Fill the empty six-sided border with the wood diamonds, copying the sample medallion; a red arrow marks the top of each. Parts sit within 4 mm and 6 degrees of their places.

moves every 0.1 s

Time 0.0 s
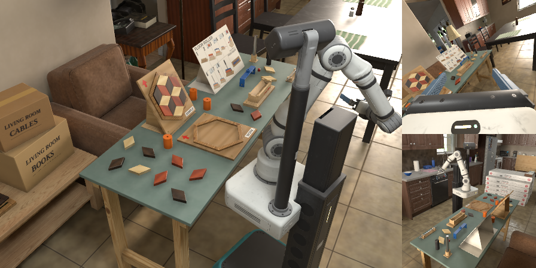C537 R661716603474514595592532521110e611642549

R500500500500500500460
R493501507499497500460
R483501517496491500460
R468502530493483499467
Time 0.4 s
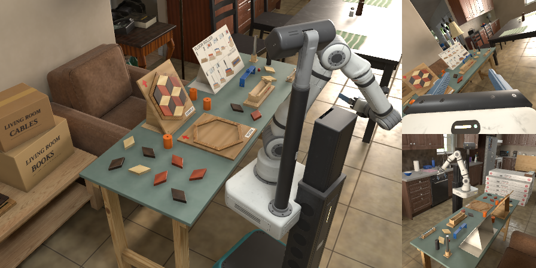C537 R656717607466518592591533527088e611641550

R454504539490476499500
R443505542489472498500
R439505538488470496500
R439505532488469495500
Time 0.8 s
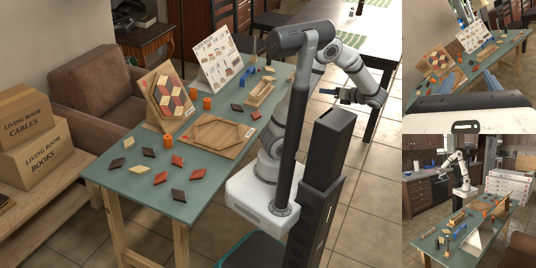C537 R633719622436533569576535554069e605640559

R440505526489469494500
R441505521490469493500
R442505516491469491500
R445504511492469490500
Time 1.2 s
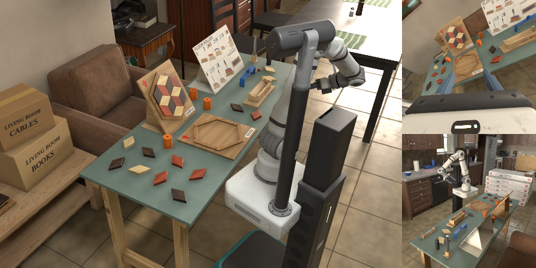C537 R610721630418548531552537577069e598639566

R448505508493470490500
R451505506494470490500
R453505504495469489500
R456505504497469488500
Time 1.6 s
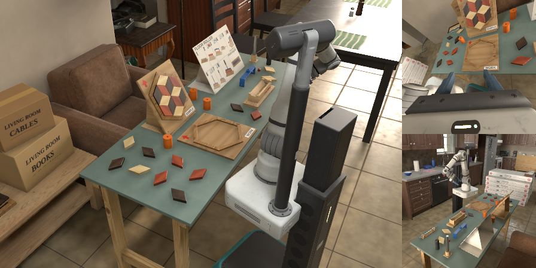C537 R590723632422562492521538590069e591639571

R458505503498470487500
R461505504500470487500
R462505504501470488500
R463506506502470488500
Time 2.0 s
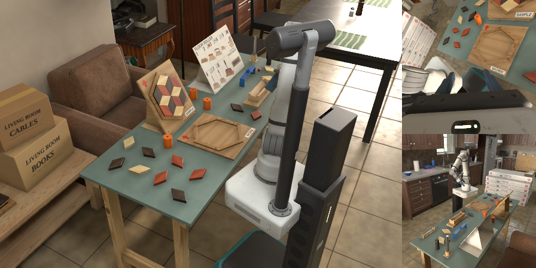C537 R574725633444574463489537592069e584639576

R463506508503470488500
R462506510505470488500
R461505511507471489500
R458505512508471490500
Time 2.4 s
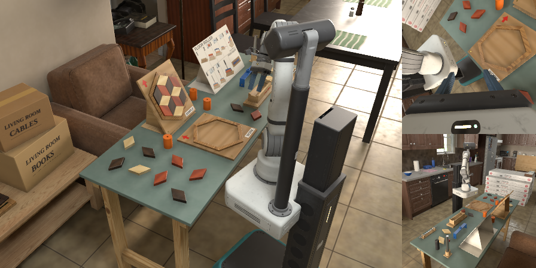C537 R558728637476585453458535584069e576640580

R455506514509470490500
R451507516510470491500
R447507517511471492500
R442506516512471494500
